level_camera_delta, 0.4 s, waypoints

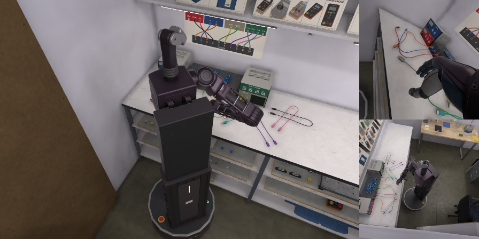R 105 1205 1075, -8 100 1, -32 -4 95, 38, tips 13 14 105, 17 65 105, 3 65 105, -11 65 102, -23 67 92. Base. Camera 2125, -2 76 65, 100 3 0

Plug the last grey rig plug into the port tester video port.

R407558594500500500501t500500500i500500500m500500500r500500500l500500500 B500500500
